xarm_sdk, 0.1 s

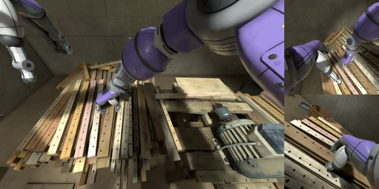R 546 157 4, -1 0 -100, -14 99 0, 41, tips 15 18 124, 21 75 125, 4 74 125, -13 74 122. L 471 194 295, 0 0 -100, -100 0 0, 96, tips 15 12 123, 21 -106 124, 4 -106 125, -13 -107 122. Camera 275 0 386, 71 0 -71, 0 -100 0
right.set_servo_cartesian([545.9, 157.3, 4.1, 180.0, -0.8, -172.0])
right.set_gripper_position(365)
right.move_thumb(14.9, 17.9, 124.3)
right.move_index(20.7, 74.7, 125.3)
right.move_middle(4.3, 73.6, 125.2)
right.move_ring(-12.6, 73.7, 121.8)
left.set_servo_cartesian([471.0, 193.6, 295.1, -180.0, 0.0, -90.0])
left.set_gripper_position(850)
left.move_thumb(15.1, 12.0, 123.1)
left.move_index(21.1, -105.7, 124.2)
left.move_middle(4.0, -106.2, 125.3)
left.move_ring(-12.5, -106.9, 121.6)

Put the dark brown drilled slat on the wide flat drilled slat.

right.set_servo_cartesian([545.9, 157.2, 10.2, 180.1, -0.9, -172.0])
right.set_gripper_position(384)
right.move_thumb(15.0, 17.0, 124.3)
right.move_index(20.7, 73.7, 125.3)
right.move_middle(4.4, 76.5, 126.2)
right.move_ring(-12.6, 73.6, 121.7)
